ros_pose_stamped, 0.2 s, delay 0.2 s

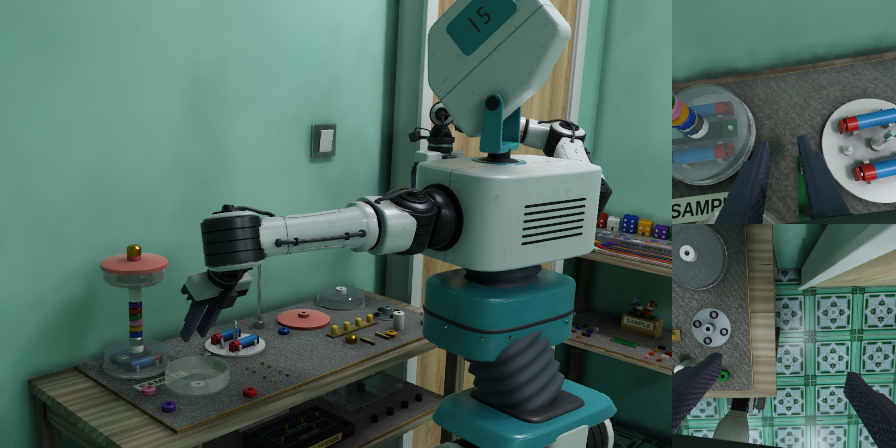R 490 -260 247, 0 0 -100, 0 -100 0, 128. L 469 424 73, 55 9 -83, 17 -99 0, 29. Base. Camera -855 1059 621, 78 -58 -21, -59 -81 3
right_pose: {position: {x: 0.4902, y: -0.2600, z: 0.2466}, orientation: {x: -1.000, y: 0.000, z: -0.001, w: 0.001}}
right_gripper: {position: 0.1280}
left_pose: {position: {x: 0.4691, y: 0.4244, z: 0.0728}, orientation: {x: -0.953, y: -0.080, z: -0.292, w: 0.024}}
left_gripper: {position: 0.0295}
base: {forward: 0.0000, left: 0.0000, turn_left: 0.000}

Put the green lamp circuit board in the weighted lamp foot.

right_pose: {position: {x: 0.4904, y: -0.2598, z: 0.2465}, orientation: {x: -1.000, y: 0.000, z: -0.001, w: 0.001}}
left_pose: {position: {x: 0.4474, y: 0.4140, z: 0.0687}, orientation: {x: -0.964, y: -0.059, z: -0.258, w: 0.015}}
base: {forward: -0.0001, left: 0.0000, turn_left: 0.000}
